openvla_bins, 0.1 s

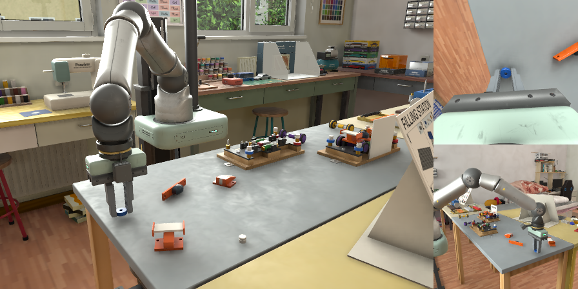R -203 135 723, 0 95 31, 85 -16 50, 23. Camera 373, 0 -95 -31

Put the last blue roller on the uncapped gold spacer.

137 120 139 128 127 128 1
